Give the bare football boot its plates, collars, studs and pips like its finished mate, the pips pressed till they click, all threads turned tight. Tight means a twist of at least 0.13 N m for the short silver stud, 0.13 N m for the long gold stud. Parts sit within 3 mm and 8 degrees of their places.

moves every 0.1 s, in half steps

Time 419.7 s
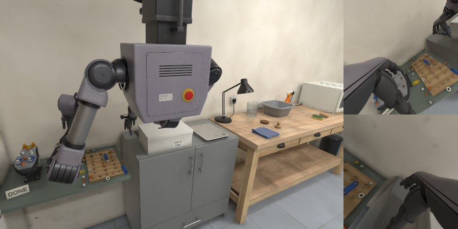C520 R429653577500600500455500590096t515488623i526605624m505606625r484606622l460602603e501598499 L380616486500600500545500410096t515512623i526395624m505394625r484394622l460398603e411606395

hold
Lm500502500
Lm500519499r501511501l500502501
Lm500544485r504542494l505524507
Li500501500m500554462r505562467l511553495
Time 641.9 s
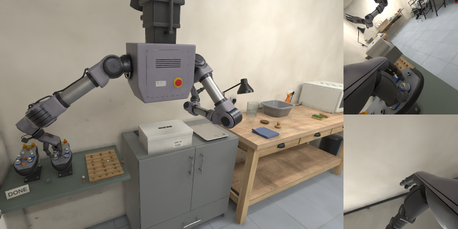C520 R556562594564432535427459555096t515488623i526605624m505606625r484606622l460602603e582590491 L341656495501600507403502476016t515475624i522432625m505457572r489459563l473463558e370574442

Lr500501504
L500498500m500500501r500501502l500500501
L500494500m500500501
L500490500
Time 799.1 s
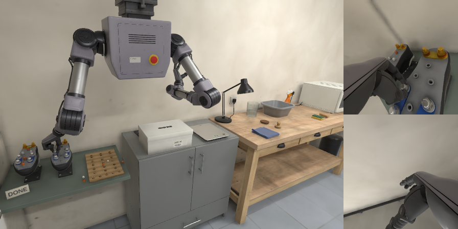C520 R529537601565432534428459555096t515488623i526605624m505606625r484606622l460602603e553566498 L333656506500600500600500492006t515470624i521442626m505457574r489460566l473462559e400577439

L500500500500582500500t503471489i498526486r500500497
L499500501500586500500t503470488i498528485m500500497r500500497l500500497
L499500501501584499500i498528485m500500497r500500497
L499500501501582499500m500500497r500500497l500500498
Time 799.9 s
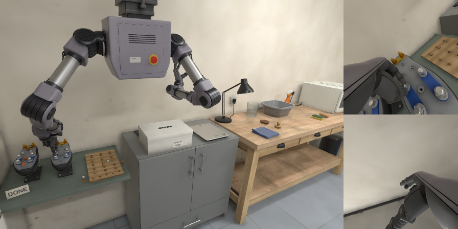C520 R529537601565432534428459555096t515488623i526605624m505606625r484606622l460602603e553566498 L333656507499600500528500404003t516467624i521443625m505456566r488459558l473462554e376562428

L500500500500536500500
hold
L500500500500504497500t500470487m500499498r500499499l500499499
hold
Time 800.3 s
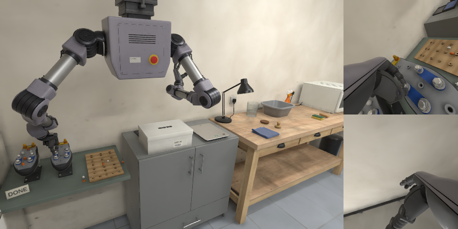C520 R529537601565432534428459555096t515488623i526605624m505606625r484606622l460602603e553566498 L333656507500600500512500401003t518468624i521442625m505456564r488458557l472461552e370559429

hold
hold
L500500500499524501500
L501500501499544501500
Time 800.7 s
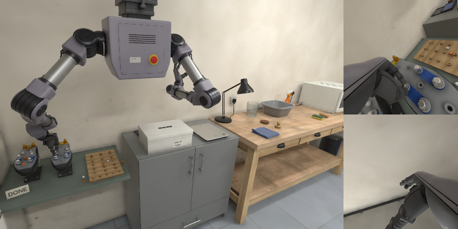C520 R529537601565432534427459555096t515488623i526605624m505606625r484606622l460602603e553566498 L333656507500600500507500400004t517467624i521442625m505455563r488458556l472460552e368558429

L500500500500536500500
L500500500
Lt499470487i498528485r500499499l500499499
hold
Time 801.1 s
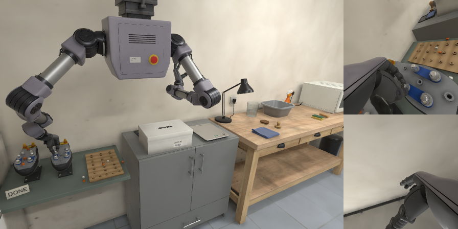C520 R529537601565432534428459555096t515488623i526605624m505606625r484606622l460602603e553566498 L333656507500600500492500400004t517468624i521442625m505455563r488458556l472460552e364557431

L500500500500506500500
L500500500500526500500
L496500501500542500500
L493500504500534500500
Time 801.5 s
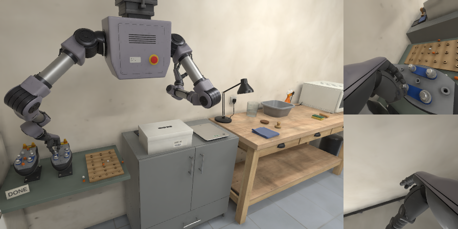C520 R529537601565432534427459555096t515488623i526605624m505606625r484606622l460602603e553566498 L334656507500600500477500403003t515467624i521443625m505455563r488457555l472459551e361556433

hold
hold
hold
Lt500485495i499514494
L493498504500498503500t499500500i500501500
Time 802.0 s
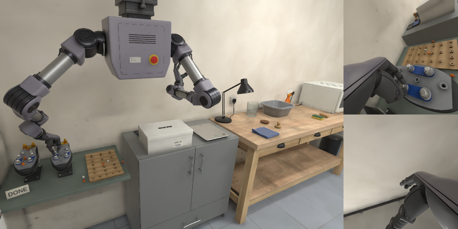C520 R529537601565432534427459555096t515488623i526605624m505606625r484606622l460602603e553566498 L334656507501600500471500404003t516467624i521443625m505455563r488457555l472459551e360556434

L491492503500486503500t500501500i500499500
L493486501499472501500
L494482500500456500500t500500499i500500499
L499482499500442500500i500500499
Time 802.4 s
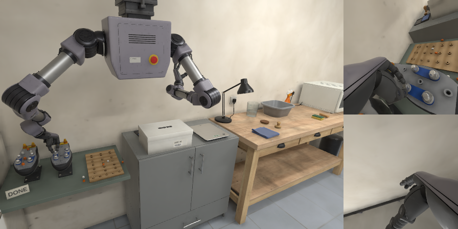C520 R528537601565432534428459555096t515488623i526605624m505606625r484606622l460602603e553566498 L333654507500600499490499401005t516468624i521441625m505455563r488457555l472459551e362554430

L501484499500434500500t500504500i501495500m500501502r500501502l500501502
L506488503501432501500m500501506r500502506l501502505
L508492503501430501500t499503501i500496501m500502507r500503507l501503505
L511498503501428501500m500500506r500502506l500502505
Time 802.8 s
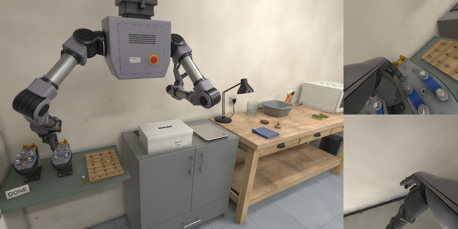C520 R529537601565432534428459555096t515488623i526605624m505606625r484606622l460602603e553566498 L334651507501600499537499407010t516472624i522436625m505457568r489459561l473462555e376559426

L516500504501418501500i500499500m500500505r500501504l500501504
L524500507501408501500m500499504r500500503l500500503
L530500513500402503500
L531500514499400501500
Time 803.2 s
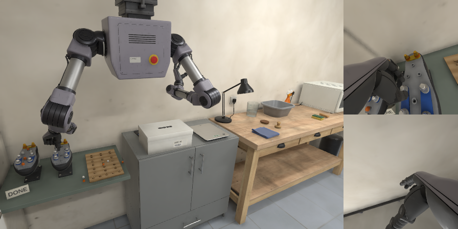C520 R529537601565432534428459555096t515488623i526605624m505606625r484606622l460602603e553566497 L338651508500600500585500448012t515473625i522436625m505456574r489460565l473463559e396570431

L534498514500398500500
L535498516500398500500
L534500514499398501500
L528500514497400500500
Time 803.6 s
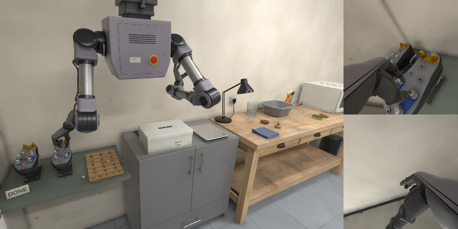C520 R529537601565432534428459555096t515488623i526605624m505606625r484606622l460602603e553566497 L345651511500600501598500520012t515473625i522435625m505456574r489460566l473463559e414582450

L523502509499402499500
L515506507499400499500
L511514506499398499500
L506520506499402499500
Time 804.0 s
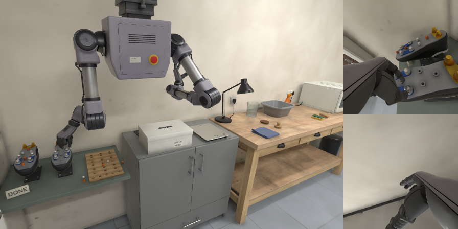C520 R529537601565432534427459555096t515488623i526605624m505606625r484606622l460602603e553566498 L348652513500600501560499580012t515473625i522435625m505456574r489460566l473463559e412589469

L503522503499400499500
L501520501497406497500
L501510501497440497500
hold
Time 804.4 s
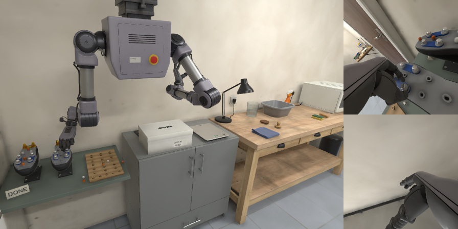C520 R528537601565432534428459555096t515488623i526605624m505606625r484606622l460602603e553566498 L348656513499600500503500600012t515473625i522435625m505456574r489460566l473463559e401590479

L503502500500496497500
hold
hold
hold
hold
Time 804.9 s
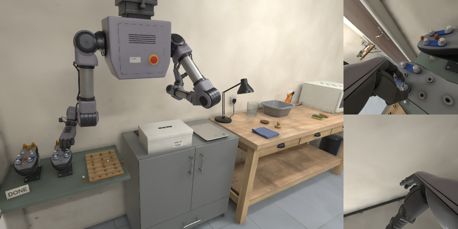C520 R529537601565432534428459555096t515488623i526605624m505606625r484606622l460602603e553566498 L349656513500600500501500600012t515473625i522435625m505456574r489460566l473463559e400590479

Lt500497500i500501500
Lt500494500i499504500
hold
Lt500497500i499504500
L500500500500502500500t500500499i499504500
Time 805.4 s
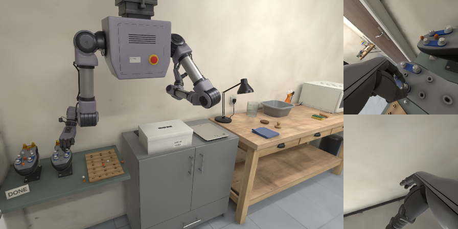C520 R529537601565432534428459555096t515488623i526605624m505606625r484606622l460602603e553566498 L349656513500600500501500600006t515469625i522439626m505456574r489460566l473463559e400590479

L500500500500508500500t501496499i500502499
L501500499500530500500t501490497i499507497m500500498r500500499l500500499
L500500500500556500500t501484495i499511495m500500497r500500497l500500497
L500500497500582500500t501484495i499513495m500500497
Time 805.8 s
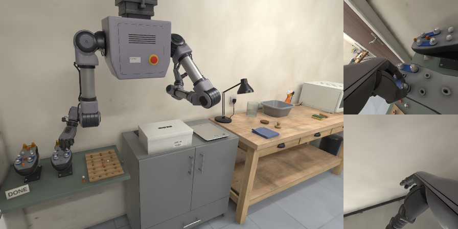C520 R529537601565432534428459555096t515488623i526605624m505606625r484606622l460602603e553566498 L349656513500600500523500597004t515467624i522440625m505456572r489460564l473463558e405590477

L499500496500600500500t502486496m500500497r500500497l500500497
L499500496501610501500m500500497r500500497l500500498
L497500497501612501500m500500497l500500498
L497500497501610501500m500500497r500500497l500499498
